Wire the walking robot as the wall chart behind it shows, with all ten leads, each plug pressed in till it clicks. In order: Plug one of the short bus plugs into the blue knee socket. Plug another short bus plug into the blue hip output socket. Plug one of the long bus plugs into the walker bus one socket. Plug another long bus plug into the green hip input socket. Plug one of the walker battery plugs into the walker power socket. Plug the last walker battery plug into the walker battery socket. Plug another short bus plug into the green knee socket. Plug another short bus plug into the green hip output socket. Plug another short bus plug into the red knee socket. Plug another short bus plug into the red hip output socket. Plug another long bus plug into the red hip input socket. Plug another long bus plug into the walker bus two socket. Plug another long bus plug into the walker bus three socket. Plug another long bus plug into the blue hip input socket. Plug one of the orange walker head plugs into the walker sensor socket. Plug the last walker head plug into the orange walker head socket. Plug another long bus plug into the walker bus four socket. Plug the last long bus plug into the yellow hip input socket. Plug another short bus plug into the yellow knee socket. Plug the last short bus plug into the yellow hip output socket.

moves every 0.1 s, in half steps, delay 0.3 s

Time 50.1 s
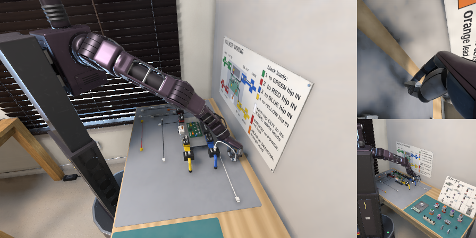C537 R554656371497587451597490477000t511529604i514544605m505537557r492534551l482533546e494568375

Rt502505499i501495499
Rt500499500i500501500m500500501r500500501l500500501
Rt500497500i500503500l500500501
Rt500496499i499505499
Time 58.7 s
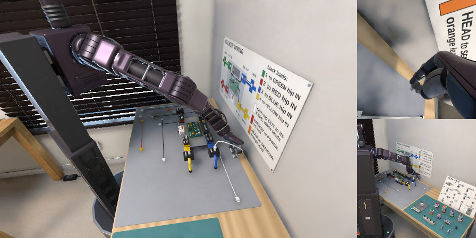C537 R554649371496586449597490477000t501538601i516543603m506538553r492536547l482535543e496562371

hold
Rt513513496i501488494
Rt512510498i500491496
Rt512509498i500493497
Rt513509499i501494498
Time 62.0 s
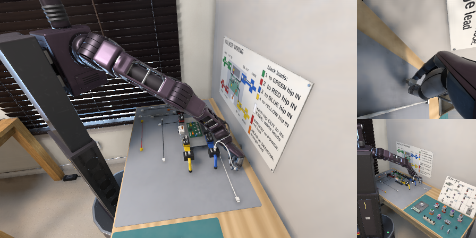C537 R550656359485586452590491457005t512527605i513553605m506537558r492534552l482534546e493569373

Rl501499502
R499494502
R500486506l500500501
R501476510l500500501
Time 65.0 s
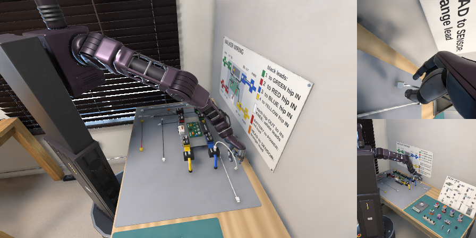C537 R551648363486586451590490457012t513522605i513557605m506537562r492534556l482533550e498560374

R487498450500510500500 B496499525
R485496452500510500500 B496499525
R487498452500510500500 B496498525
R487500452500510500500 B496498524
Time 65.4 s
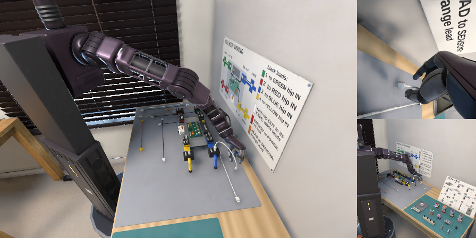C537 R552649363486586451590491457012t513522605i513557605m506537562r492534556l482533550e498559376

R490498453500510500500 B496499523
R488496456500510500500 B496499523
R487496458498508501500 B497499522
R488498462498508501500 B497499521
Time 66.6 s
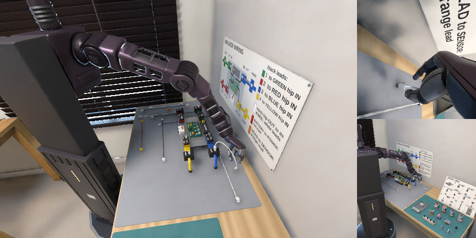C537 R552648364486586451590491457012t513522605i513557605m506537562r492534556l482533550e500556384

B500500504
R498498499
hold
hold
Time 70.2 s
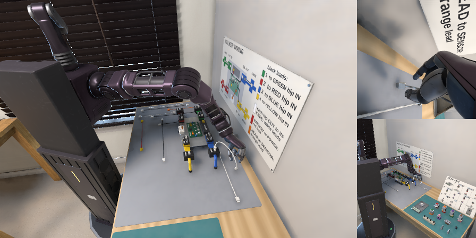C537 R552648364486586452590491458012t513522605i513557605m506537562r492534556l482533550e501557374

R508500485527518517500
R509500487527518517500
R508500485529518517500
R509500487527516516500
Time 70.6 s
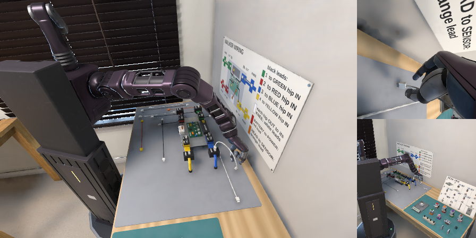C537 R553649362474590466586506449011t513523605i513556605m506537562r492534556l482533550e500557373

R508500490522514513500
R504500493517510510500
R499498498510506506500
hold
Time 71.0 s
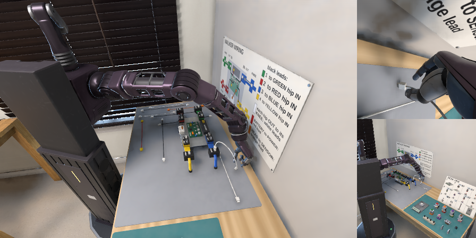C537 R555649360460591488577526442011t513523605i513556605m506537562r492534556l482533550e501560373

hold
R499500502500500500500
hold
hold
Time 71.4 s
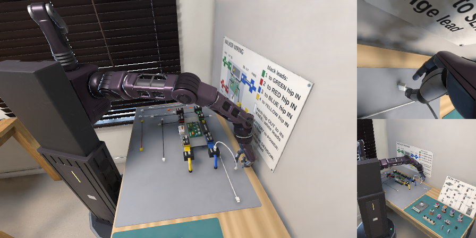C537 R555649359456590495574533441011t513523605i513556605m506537562r492534556l482533550e501562373

R496498501
hold
hold
R495504503
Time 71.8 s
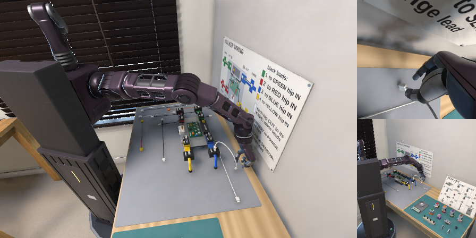C537 R555649360456590495574533441011t513523605i513556605m506537562r492534556l482533550e501562373

R492510502498498499500
R488518503495496497500
R486522504495494497500
R486524504
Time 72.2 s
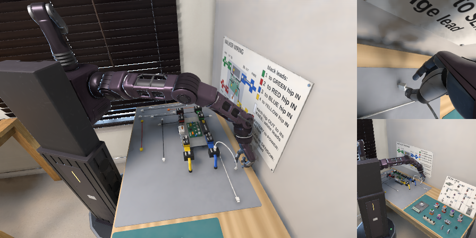C537 R555650360456590495574533441011t513523605i513556605m506537562r492534556l482533550e501562373

R490520501
R492514502
R494508502
R494504502
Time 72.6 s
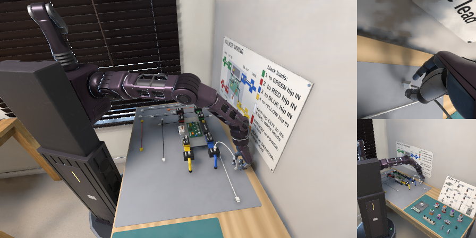C537 R553654360458590492576530443011t513523605i513556605m506537562r492534556l482533550e501563374

hold
hold
hold
Rt500505500i500495500
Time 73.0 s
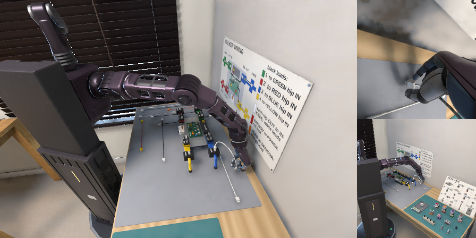C537 R552656359458590492576530443011t513523605i513556605m506537562r492534556l482533550e501564374

hold
Rt500505500i500495500
Rt500505500i501495500
Rt500505500i501495500
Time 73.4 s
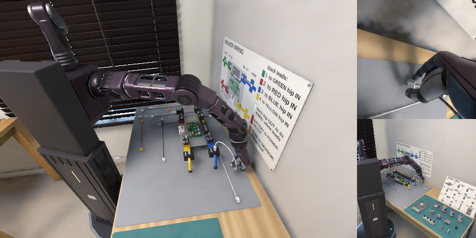C537 R552656359458590492576530443007t513525605i513554606m506537562r492534556l482533550e501564374

Rt500505500i501494500
Rt500504498i500496498
Rt501509496i501491496m500500498r500500498l500500498
Rt501515494i502486494m500500497
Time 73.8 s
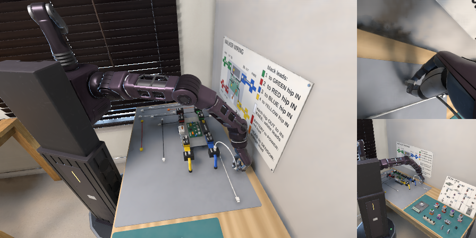C537 R552656359458590492576530443001t513530605i514549606m506537562r492534556l482533550e501564374

Rt502515494r500500497l501500498
Rm500500497l501500498
Rr500500498
Rt502514495i503486494m500500497r500500498l500500498
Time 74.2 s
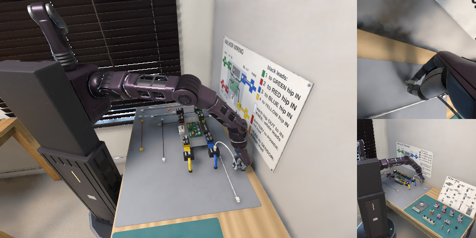C537 R552656359458590492576530443000t512531604i513547605m506537559r492534554l482533548e501564374

Rr500500498l500500498
hold
Rm500500498r500500498l500500498
hold
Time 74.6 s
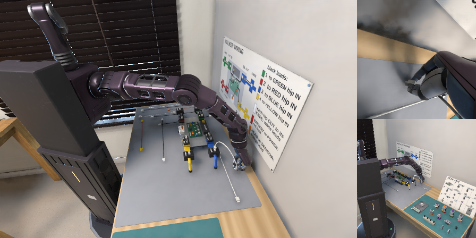C537 R552656359458590492576530443000t512531604i515547605m506537556r492534551l482533546e501564374

Rt504514495m500500498r500500498l500501499
R497498505
hold
Rt505514495m500501499r499501499l500501499
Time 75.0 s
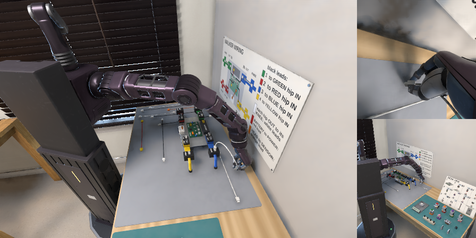C537 R552656359458590492576530443000t511531604i516547605m506537554r492534549l482533544e501564374

hold
hold
R498492501
R499480502498500501500r500501499
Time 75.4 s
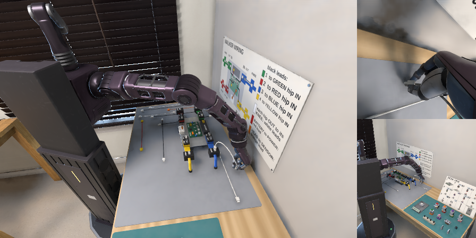C537 R552656360458590492576530443000t512531604i516547605m506538553r491535548l482535543e501564374

R497462505496496499500
R494448508493492496500
R489434511487486491500
R483426513480482489500t506515495r500501500
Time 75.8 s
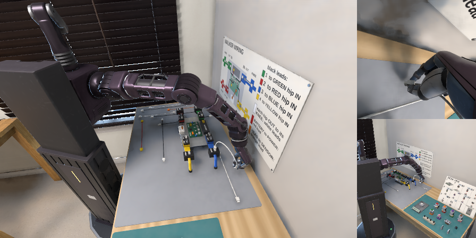C537 R552654360458590491576530443000t512531604i516547605m506538553r491535547l482535543e501563374

R485424512477476485500
R486428510475474484500t502514495
R484438517475472484500e482450494
R477452529475474484500
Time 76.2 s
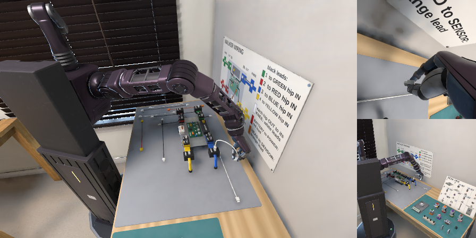C537 R550639361468591474585516450000t514531604i516547605m506538553r492536547l482535543e497547370

R462468550475474484500
R449482563473474484500
R441488574473472484500
R443492573475474484500e516506537
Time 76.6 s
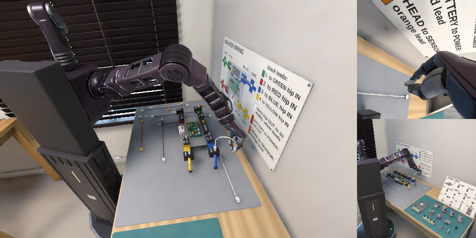C537 R547629365483588457593500464000t512531604i516547605m506538553r492536547l482535543e494539369

R451494563478478487500e519506547
R458496553481482491500e519502557
R462496545483484492500e516490585
R464498543485484490500e513484617
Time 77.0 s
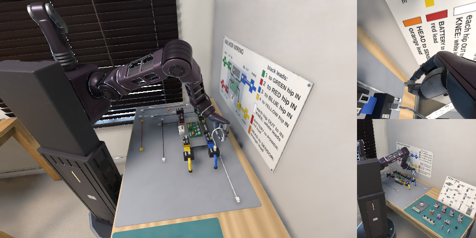C537 R536626380505579439597483486000t511531604i516547605m506538553r492536547l482535543e496537376

R464502543485484490500e508490637
R470506533488488493500e503502613
R481510515493494498500e501508566
R492508502498498501500e500506525
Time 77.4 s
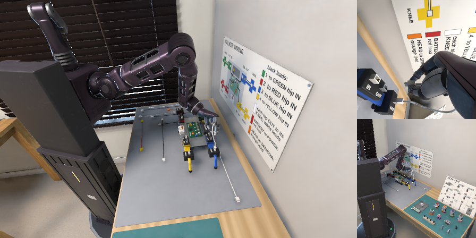C537 R530625387516572433597476498000t511531604i516547605m506538553r492536547l482535543e498535390

hold
hold
R498498501
hold
